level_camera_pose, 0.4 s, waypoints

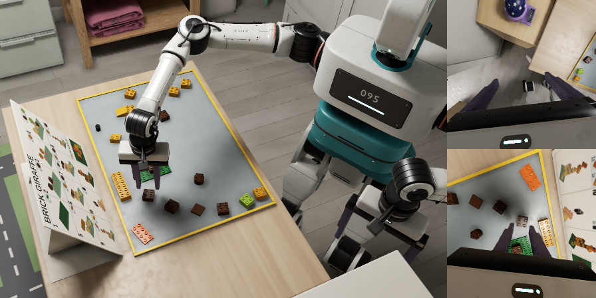R -148 1132 789, 1 100 1, -100 1 1, 42. L 370 908 482, 0 100 0, -81 0 58, 128. Base. Camera 1193, 5 77 63, 100 -6 0
R463783447501600501400501501042 L592727371500600500419500558128 B500500500

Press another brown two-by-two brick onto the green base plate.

R463784445500600500400500507042
